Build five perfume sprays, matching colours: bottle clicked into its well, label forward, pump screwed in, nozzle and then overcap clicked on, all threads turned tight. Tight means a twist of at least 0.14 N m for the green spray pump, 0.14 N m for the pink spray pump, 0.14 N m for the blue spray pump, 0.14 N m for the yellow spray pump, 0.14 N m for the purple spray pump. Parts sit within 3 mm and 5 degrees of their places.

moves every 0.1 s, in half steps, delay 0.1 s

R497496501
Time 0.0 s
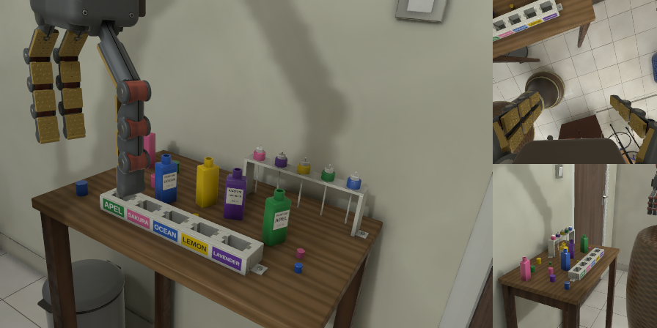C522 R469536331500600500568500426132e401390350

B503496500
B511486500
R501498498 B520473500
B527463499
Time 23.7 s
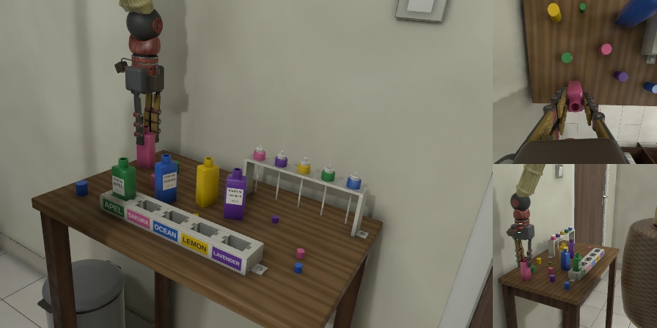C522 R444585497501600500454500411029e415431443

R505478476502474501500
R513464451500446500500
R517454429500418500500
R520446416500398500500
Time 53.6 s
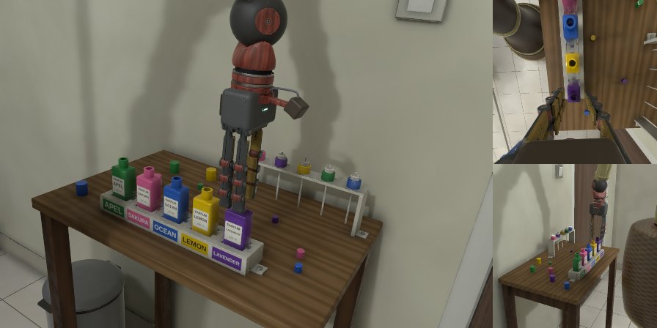C522 R506571401500600500552500585042e450415384

R562472593
R575492609
R578498613
R575496609
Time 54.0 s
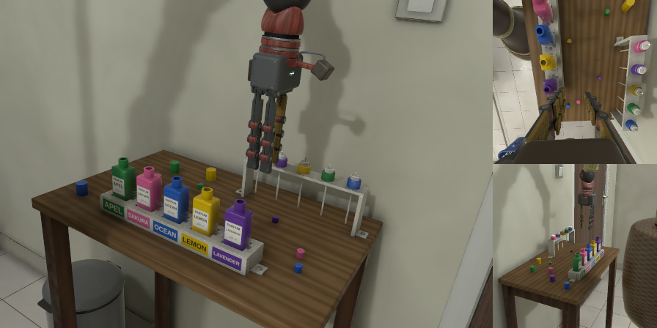C522 R518562418500600500552501585039e451417392

R571496608
R571498608
R558510587
R536524555
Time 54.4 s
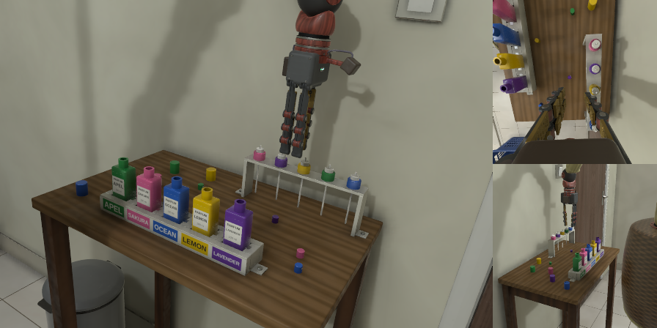C522 R535562441499600499553501585039e459431403

R514526525
R502512507
R498498499
hold
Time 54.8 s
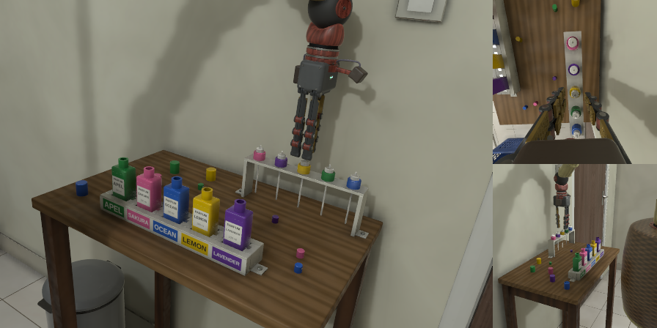C522 R540567449499600499552501585039e462440408

hold
R498516499
R500534500
R499544497
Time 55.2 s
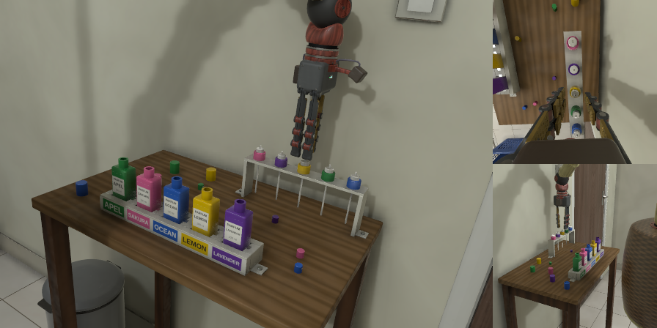C522 R540567449500600500552500585039e462441408

R499538497500500500476
R494524498
hold
hold
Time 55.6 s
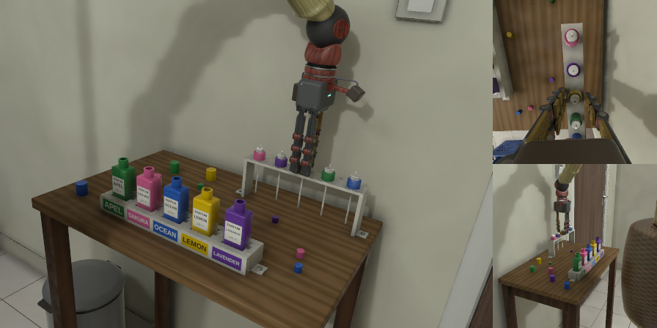C522 R541576448499600500552500585039e464447408

R498496499
hold
R498498499
hold
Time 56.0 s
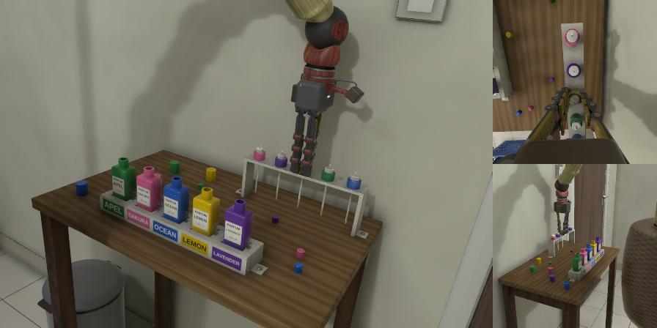C522 R540576448500600500552500585026e464447408

hold
R496478499
R496456499
R498420499
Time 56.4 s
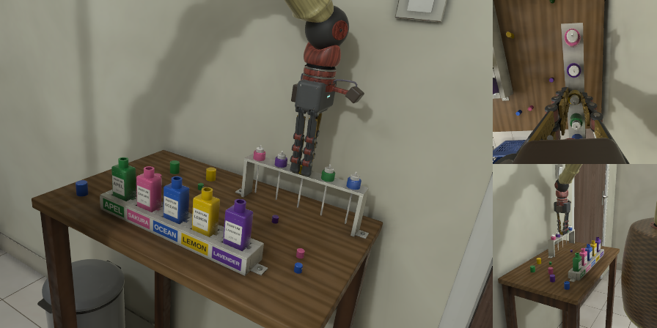C522 R540576448500600500552500585025e463446408

R496394499
R494376498500498500500
R487380490500494500500
R462408472499484502500
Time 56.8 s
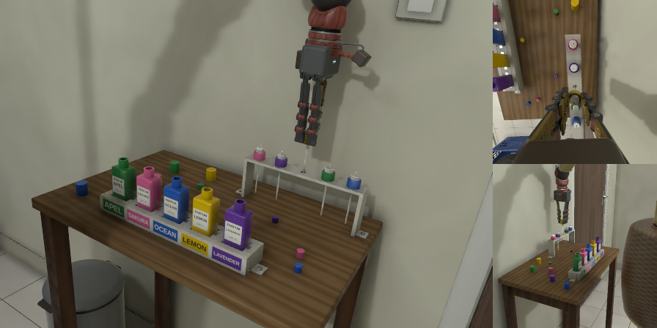C522 R540556448501600500552499585025e459433406

R436442451499474502500
R415472432499466502500
R407486425500460500500
R402494421499458502500
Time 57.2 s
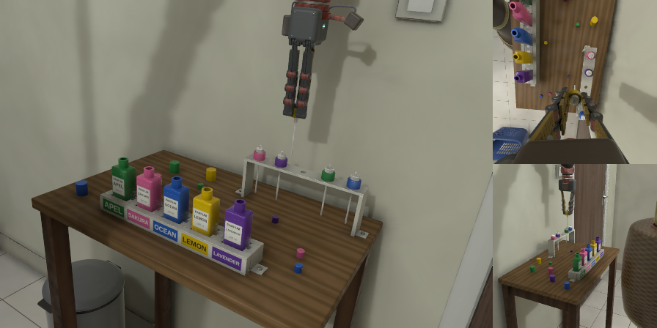C522 R529543439501600501537499593025e449416399

R402496422497460501500
R403496423497460501500
R403498423497460501500
R407500425499460502500
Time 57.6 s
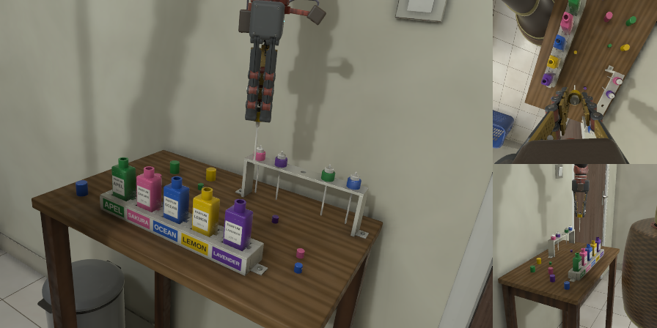C522 R509543423501600500508499600025e438403390

R413504431499464502500
R439516452499474502500
R469526475
R490520494497496501500
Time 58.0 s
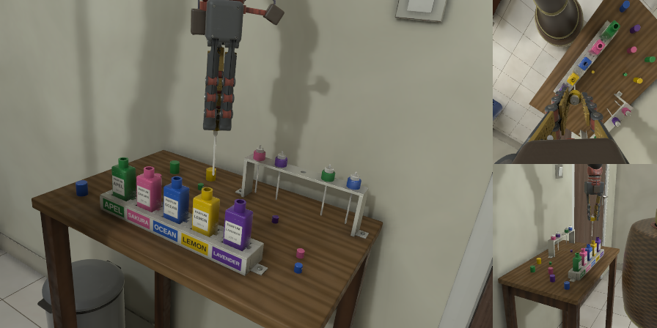C522 R492545409501600501483499599025e429396383

R498508499
hold
hold
hold
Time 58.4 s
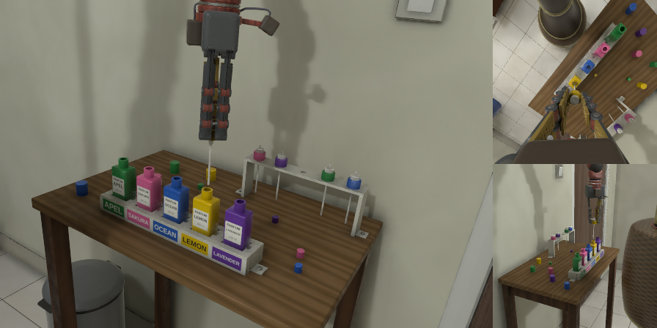C522 R491548409500600500481500598025e430397384

hold
R497518501
R497542501
R496574500
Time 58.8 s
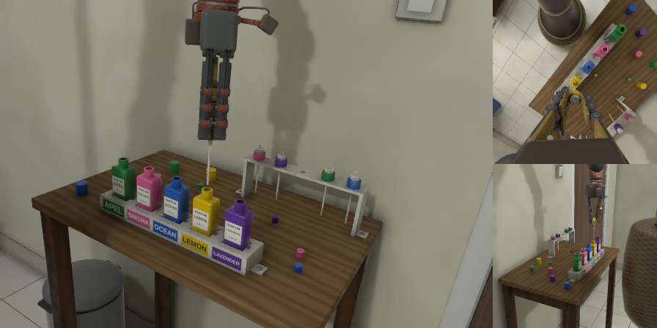C522 R491549409500600500481500598025e431398384

R498590499
R497590497501504498500
R497572497501514498500
R497544497501548498500
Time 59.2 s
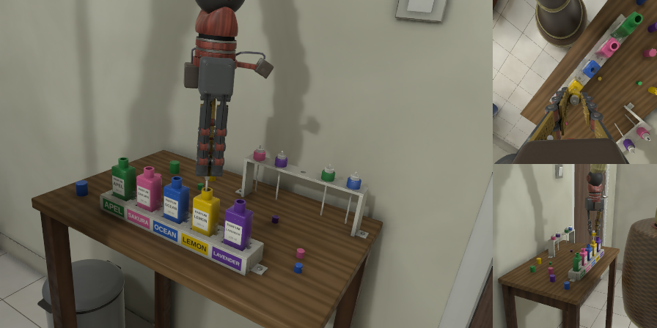C522 R491566409500600499482500598025e440408388

R496524499501582498500
R498512499501602498500
R498518499500608500500
R498518499499610502500
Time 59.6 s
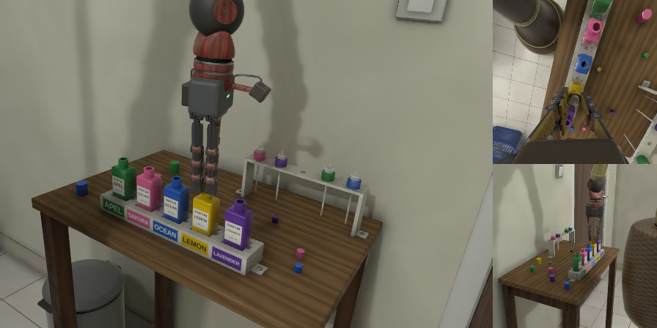C522 R490572409501600500532499595025e443412389

R499518497499610502500
R499504497499610502500
R495500496500610500500
R494500498500612500500
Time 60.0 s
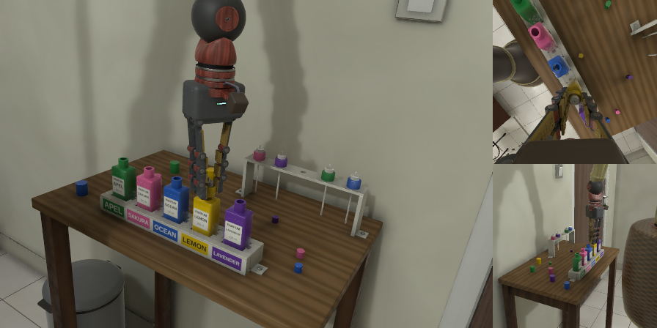C522 R491575409500600500590500544025e444414390

R496500499500612500500
R496498499499610502500
R497498497500610500500
R497498497500612500500
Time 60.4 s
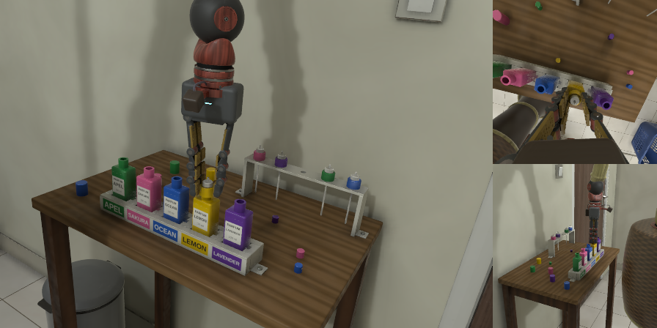C522 R491575409500600500594500466025e444414390

R496498499500612500500
R496498499500610500500
R498498499500610500500
R499498497500610500500
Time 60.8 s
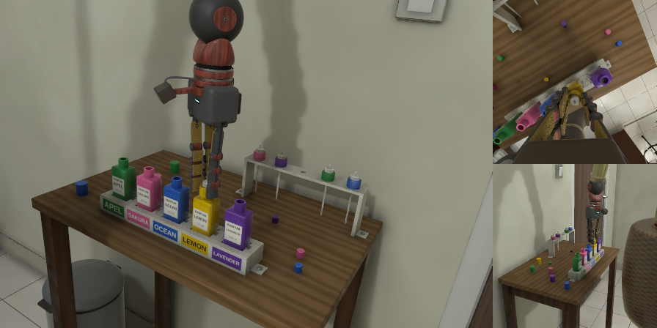C522 R491575408501600500541500409025e444414390

R499496497500610500500
R496496499500612500500
R496496499500612500500
R496498499500610500500
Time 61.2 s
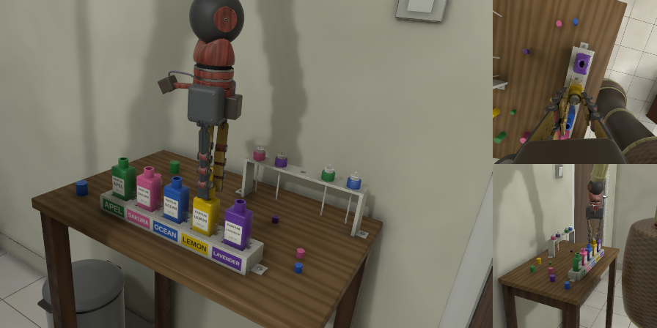C522 R491575408500600500464500407025e444414389

R498498499500610500500
R498496499500610500500
R498498499499610502500
R498498499499612502500
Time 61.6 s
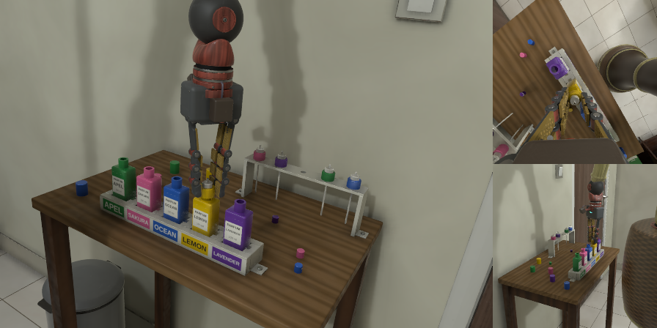C522 R490575408500600501408501461025e444414389

R496498499498612499500
R496498499498610499500
R496496499500608500511
R498496499499592502500
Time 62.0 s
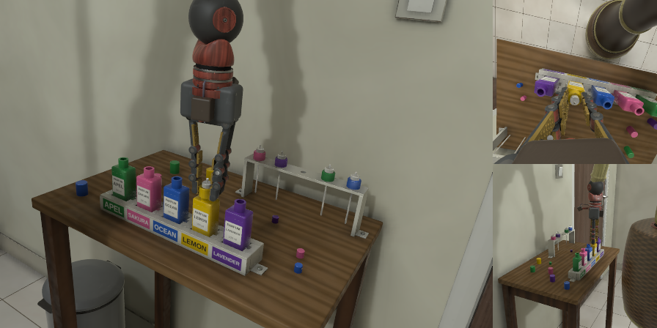C522 R490575409500600500408500539025e444414390

R498496499499572502500
R496500499498540499500
R498500499498514499500
hold
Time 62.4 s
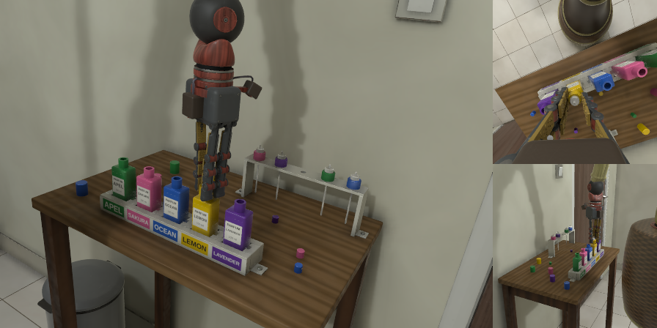C522 R490575408500600500440500580029e444414389

R498496499500500500500
hold
hold
hold
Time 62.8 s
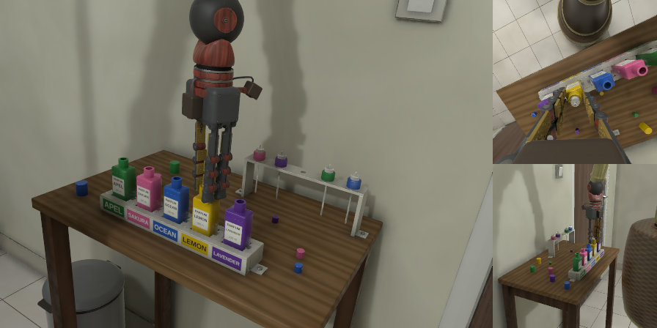C522 R490575408500600500440500580036e444414390

hold
R500496500500474500500
R500496500500444500500
R498496499500416500500
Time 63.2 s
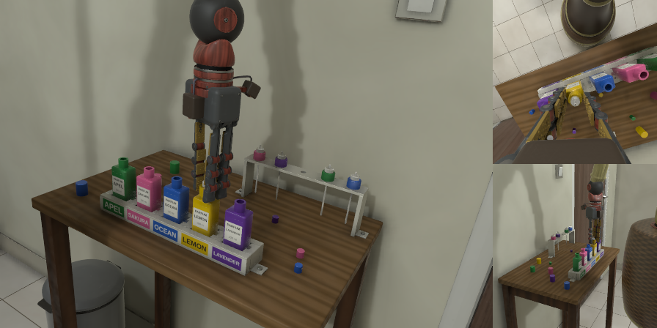C522 R491575408500600500431500572036e444414390

R496498499500398500500
R498496499501390498500
R498496499501388498500
R498496499500388500500
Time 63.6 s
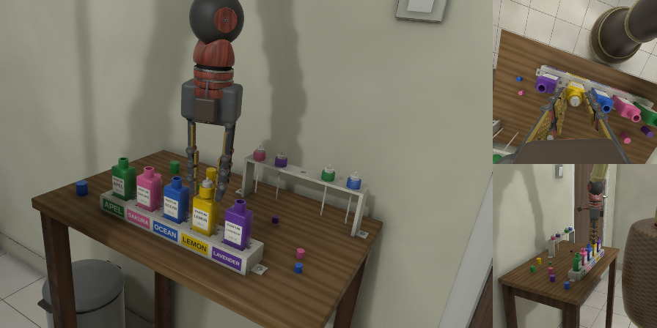C522 R491575408501600500400501508036e444414390

R496498500500388500500
R497498501500388500500
R498496499500388500500
R498496499500388500500
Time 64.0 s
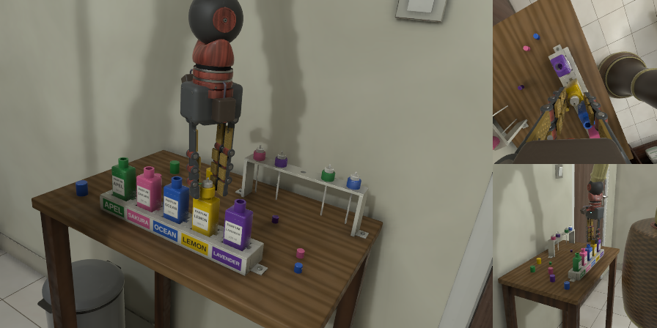C522 R491575409500600500426500433036e444414390

R498496499500388500500
R496498499500388500500
R498496499500386500500
R498496499500386500500
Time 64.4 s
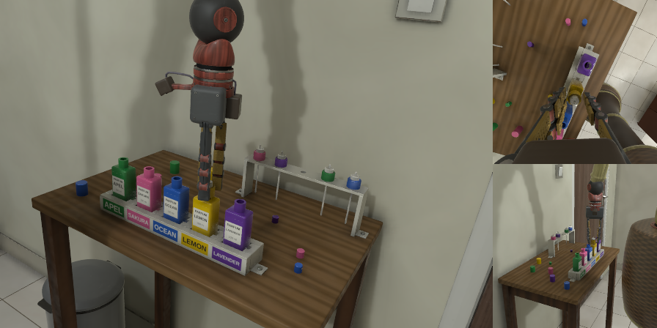C522 R490575409500600500497500400036e444414390

R498496499500388500500
R498498499500388500500
R498498499501388498500
R498496499501388498500
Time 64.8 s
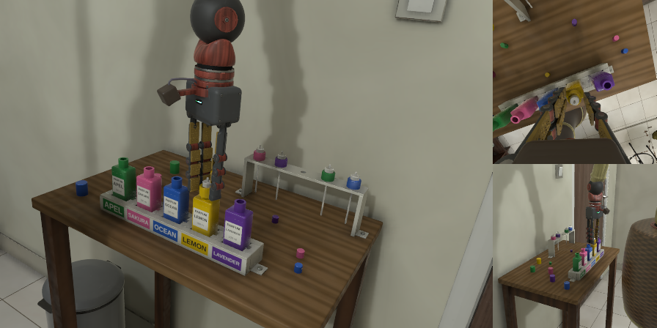C522 R491575409500600500571500429036e444414390

R496496499500392500479
R496496499500406500500
R498498499500426500500
R498498499500458500500
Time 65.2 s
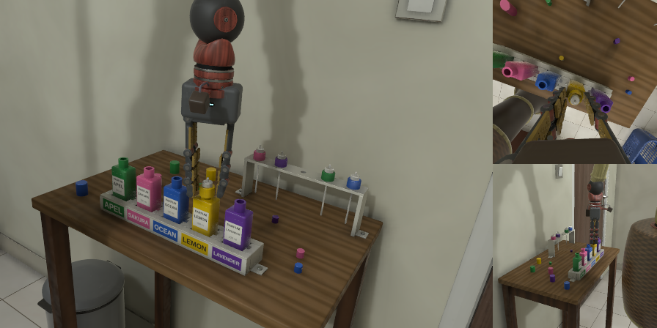C522 R490575408500600500600500494036e444414389

R498498499500490500500
R498496499501524498500
R498496499501554498500
R498496499500582500500
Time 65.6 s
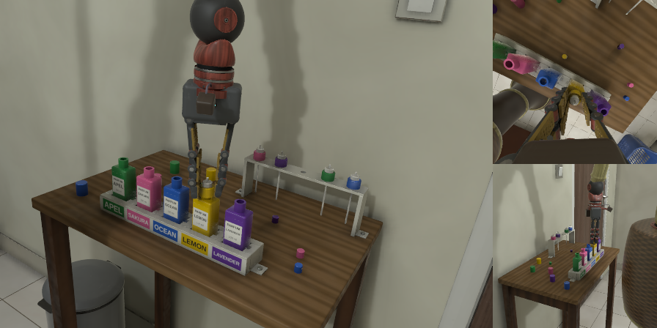C522 R491575408500600500600500494025e444414389

R498496499500602500500
R498498499500612500500
R498498499500612500500
R498498499500612500500
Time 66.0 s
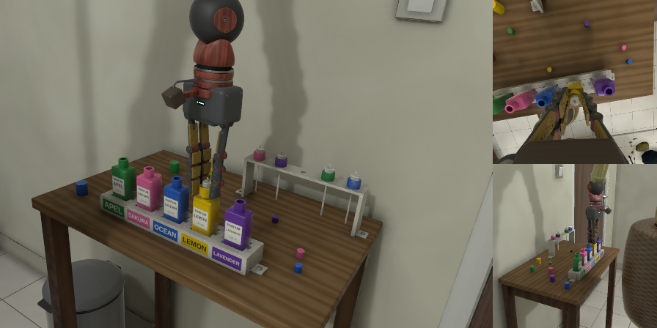C522 R491575408500600500570500429025e444414389

R498496499500612500500
R498496499500612500500
R498496499498612499500
R498498499498614499500
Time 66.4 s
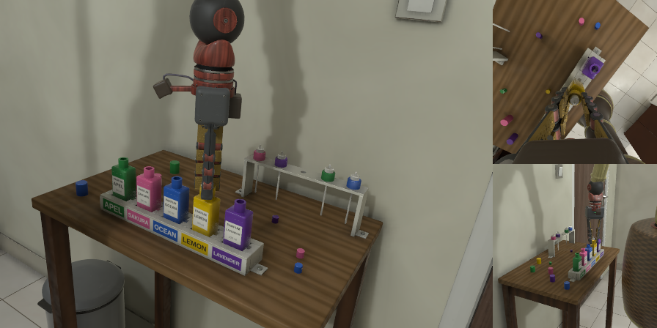C522 R491575409500600501497501400025e444414389

R498498499500614500500
R497498497500612500500
R497498497500612500500
R497498497498612499500
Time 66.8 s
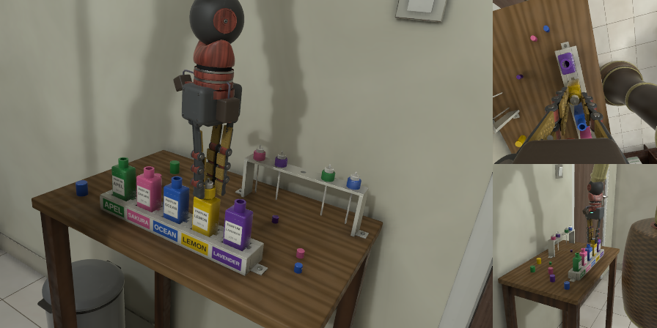C522 R491575409500600501425501434025e444414389

R496498499497612501500
R498498499497612501500
R496498499500612500500
R496498499500612500500
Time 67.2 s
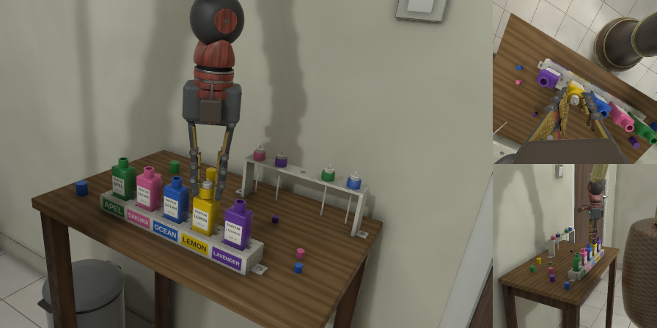C522 R491575409500600500400500508025e444415390

R496498499500610500511
R498498499499594502500
R498498499499574502500
R498498499500542500500
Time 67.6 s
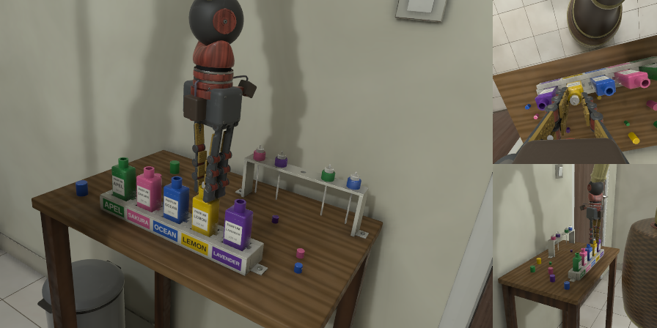C522 R491576409500600501431500572025e444415389

hold
R496496499498502499500
Re525496512
hold
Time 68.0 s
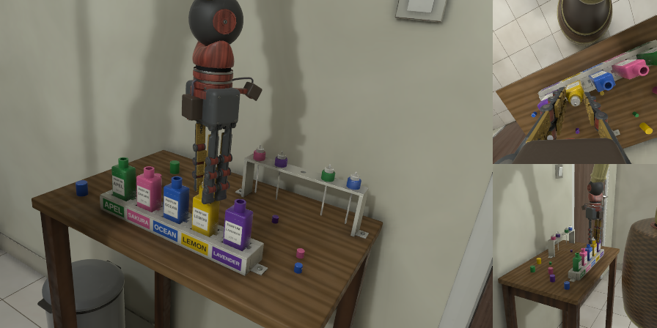C522 R490576408500600500440500580036e444415390

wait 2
R498496499
hold
R498496499500496500500
R498496499500474500500
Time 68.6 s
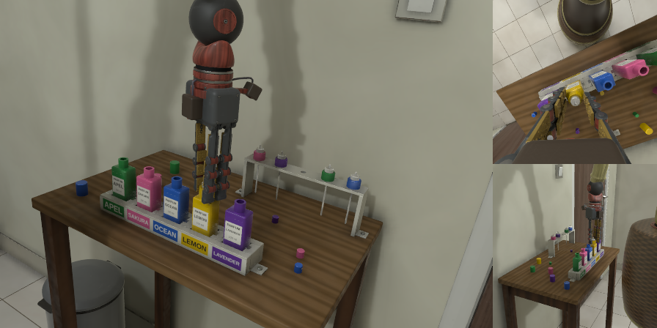C522 R490576408500600500440500580036e445414390

R498498499500446500500
R498498499500418500500
R498496499500398500500
R498496499500390500500
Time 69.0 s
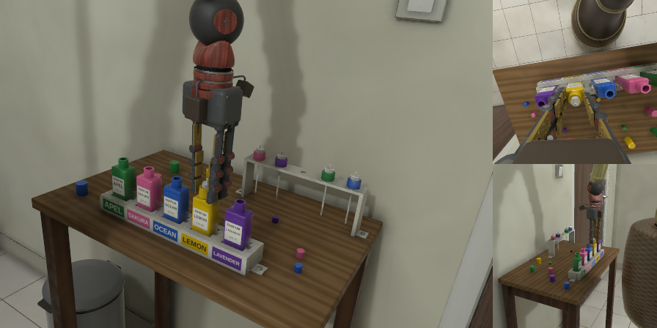C522 R491576408500600500416500555036e445414390

R498496499500388500500
R498496499500388500500
R498496499502388501500
R496498499502388501500
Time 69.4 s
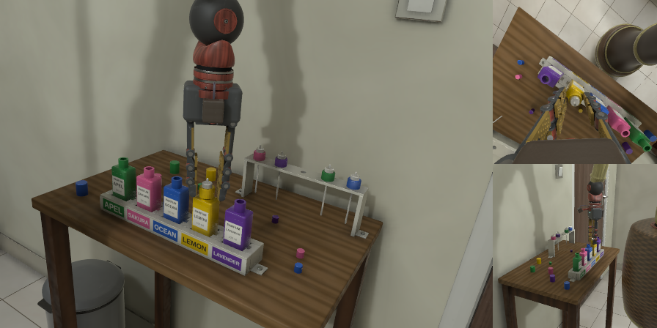C522 R491575408500600500402500478036e445414390

R498498499500388500500
R498496499500386500500
R497496501500386500500
R498496499501388498500
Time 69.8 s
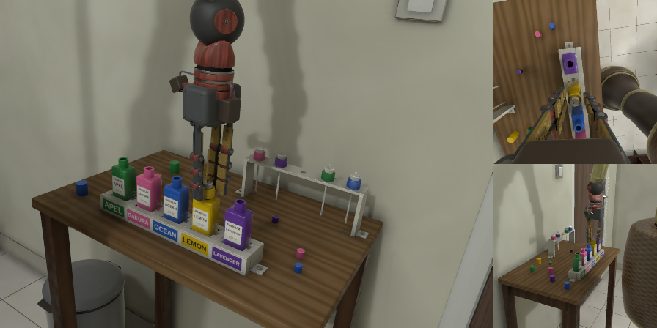C522 R491576408500600500449500414036e445414390

R498496499501388498500
R496496499500388500500
R496498499500388500500
R498498499500388500500
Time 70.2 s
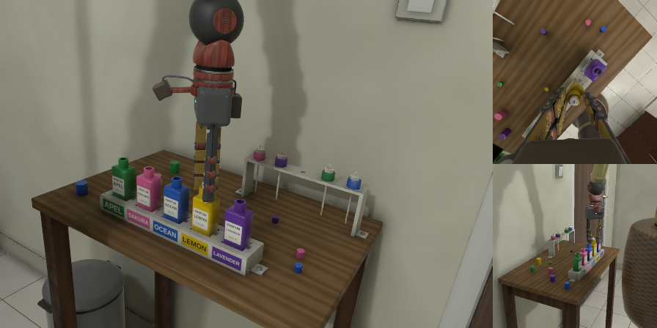C522 R491575408500600500527500404036e444414390

R498496499500388500500
R498496499500388500500
R498496499501390498479
R498498499501406498500
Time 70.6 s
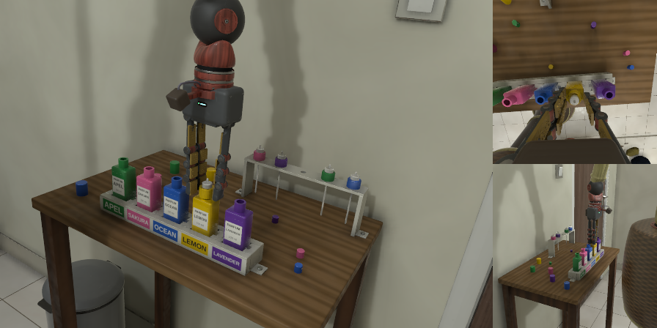C522 R491575408500600500588500453036e444414390

R497496501500428500500
R497496501500458500500
R498496499500488500500
R498498499500524500500
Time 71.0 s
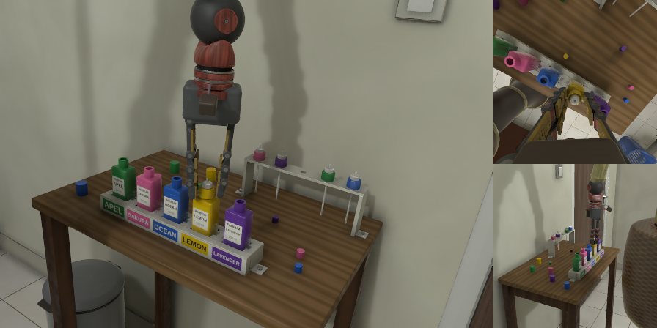C522 R491575409500600500600500505031e444414390

R498498499500554500500
R496498499500584500500
R496498499500602500500
R496498499500610500500
